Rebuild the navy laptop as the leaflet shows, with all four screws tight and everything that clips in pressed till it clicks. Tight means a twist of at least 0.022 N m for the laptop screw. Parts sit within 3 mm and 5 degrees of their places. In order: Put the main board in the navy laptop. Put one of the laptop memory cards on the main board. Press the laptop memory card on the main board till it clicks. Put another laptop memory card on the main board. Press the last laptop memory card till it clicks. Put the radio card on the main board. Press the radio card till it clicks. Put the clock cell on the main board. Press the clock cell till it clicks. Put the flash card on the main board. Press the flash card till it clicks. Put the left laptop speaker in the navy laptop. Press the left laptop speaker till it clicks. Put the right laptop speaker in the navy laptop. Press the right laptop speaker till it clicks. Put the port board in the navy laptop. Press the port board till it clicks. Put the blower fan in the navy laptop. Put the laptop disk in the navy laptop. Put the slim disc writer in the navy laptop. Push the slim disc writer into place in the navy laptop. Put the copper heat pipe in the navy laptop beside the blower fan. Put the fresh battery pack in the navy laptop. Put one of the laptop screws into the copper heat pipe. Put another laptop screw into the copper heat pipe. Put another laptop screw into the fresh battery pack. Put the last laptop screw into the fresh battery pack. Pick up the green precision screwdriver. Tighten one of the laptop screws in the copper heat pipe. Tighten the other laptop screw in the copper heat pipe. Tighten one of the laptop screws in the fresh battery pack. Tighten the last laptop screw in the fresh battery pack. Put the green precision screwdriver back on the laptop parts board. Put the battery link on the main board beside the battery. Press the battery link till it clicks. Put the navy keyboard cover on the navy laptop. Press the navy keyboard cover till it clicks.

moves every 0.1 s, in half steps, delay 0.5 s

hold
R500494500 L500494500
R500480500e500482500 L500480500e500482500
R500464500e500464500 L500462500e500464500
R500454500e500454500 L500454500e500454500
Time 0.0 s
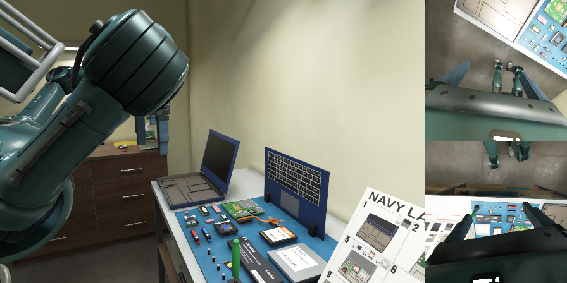C512 R462533390500600499440500580110e478492319 L433532495501600500560500420110e359491488

R500458500e500456500 L500458500e500456500
R500468500e501462498 L500468500e499462502
R500484500 L500484500
hold
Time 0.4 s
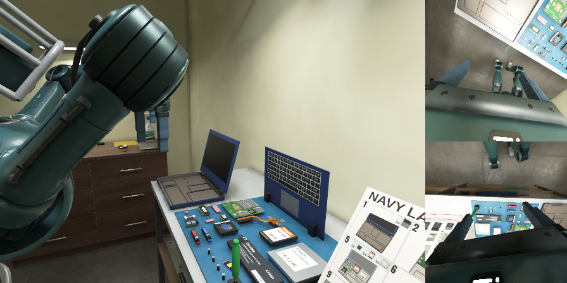C512 R462529390500600499440500580110e478488319 L433527495501600500560500420110e359488488

hold
hold
hold
B501500501
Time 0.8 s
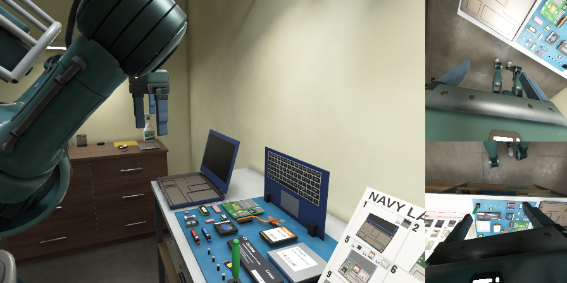C512 R462522390500600499440501580110e478480319 L433520495501600500560500420110e359480488

R500500500 B507497510
L500500500 B518493527
B530489546
B539487558
B542486562
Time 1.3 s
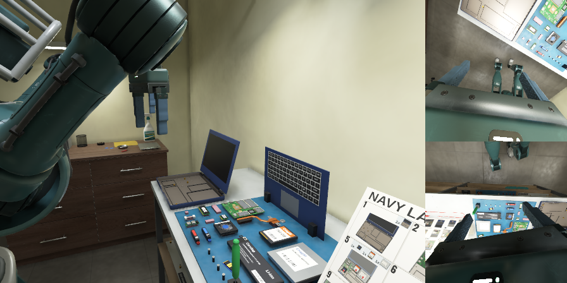C512 R462522390500600499440500580110e478481319 L433521495501600500560500420110e359480488

B539486557
B530489545
B518493527
hold
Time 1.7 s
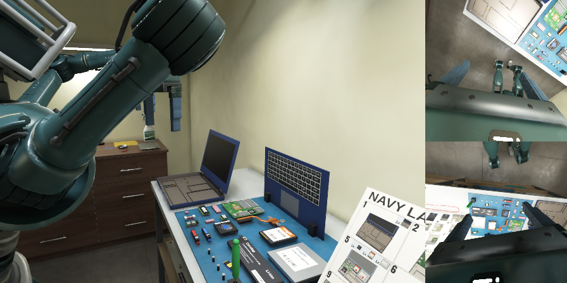C512 R471522404500600499431500573110e495481334 L430521505501600500569500427110e357480489

hold
hold
hold
hold
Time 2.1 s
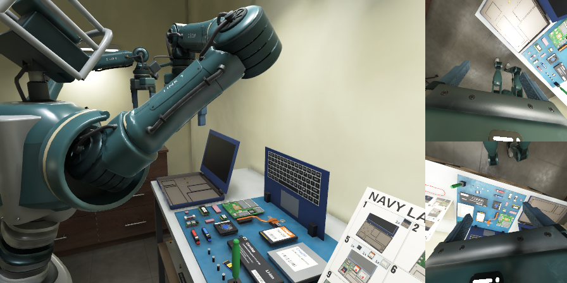C512 R480522421500600499422500563110e512481355 L426521516501600500578500437110e355480490

hold
hold
R500486500
R504472505
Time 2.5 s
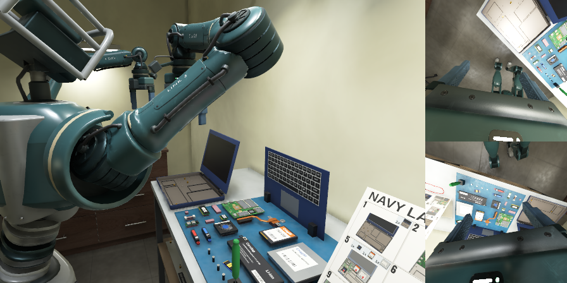C512 R479522421500600499422500563110e512481355 L425521515501600500578500437110e355480490

R516472517500506500500
R533484533500512500460
R558494557500520500460e499498533
R577498578500526500460e496498547
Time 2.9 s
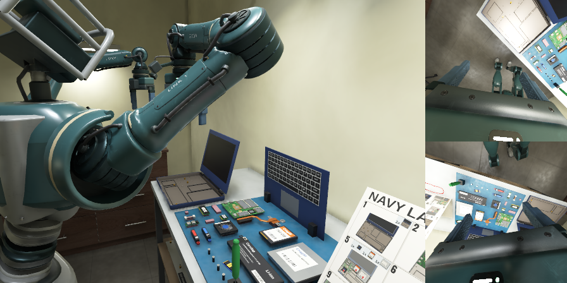C512 R479521421500600499422500563110e512481355 L425521515501600500578500437110e355480490

R586500587500530500460e494500560
R587504588500532500460e493504566
R581512583503532499460e494508564
R572526573503530499462e497514559
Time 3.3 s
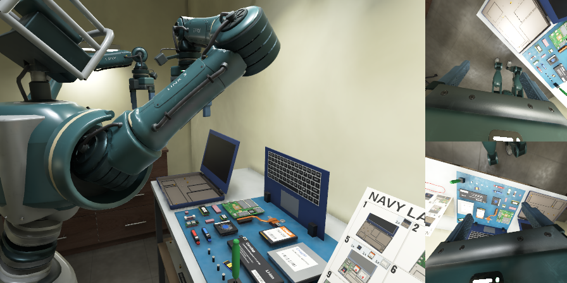C512 R486517427500600499428500569098e512480360 L425521515501600501578500437110e355480490

R559548560501522498500
R546570546501514498500
R533594533501508498500
R522612523501506498500
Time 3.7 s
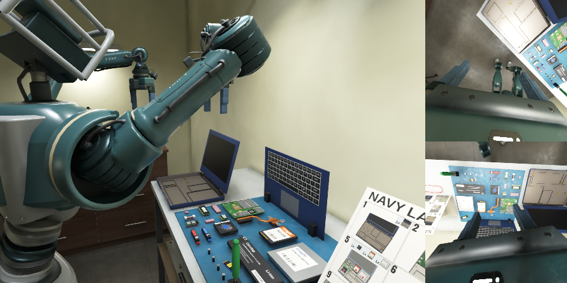C512 R504518445499600499445500583062e510480373 L425521515501600500578500437110e355480490

R518624518501506498500e525542508
R517626515502506501500e521542511
R515624515502504501500e519546515
R515624515500504500500e517550520
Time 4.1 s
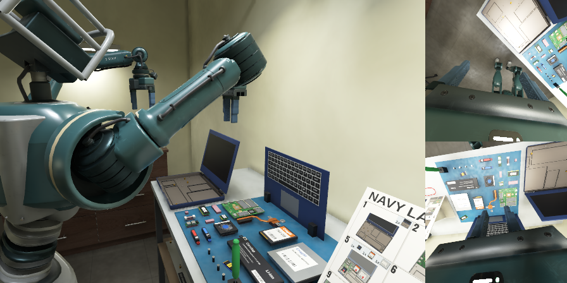C512 R514531455500600499455500589033e512487381 L425521515501600500578500437110e355480490

R514626516500506500500e514554525
R516626517500506500500e509556530
R516624517503506499500e507558531
R517624515503506499500e504560531
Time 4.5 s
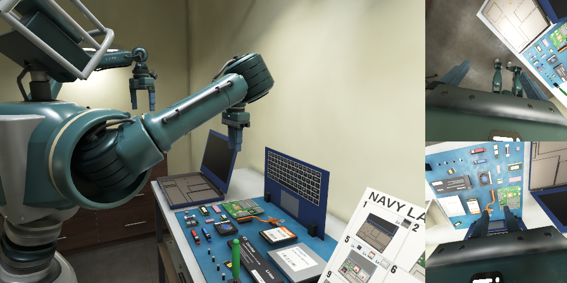C512 R517557459500600500458500591033e517496384 L425521515501600500578500437110e355480490

R515618515
R513608514500504500500
R509580509
R504552505
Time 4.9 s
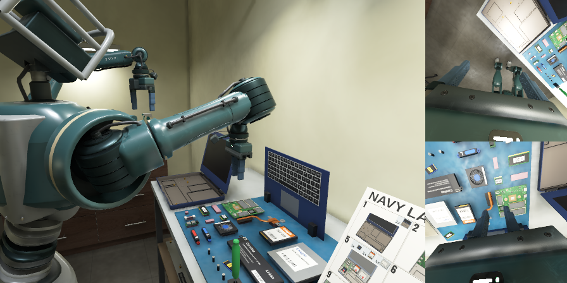C512 R520584462500600500462500593033e519508390 L425521515501600500578500437110e355480490

R502524501
hold
hold
hold
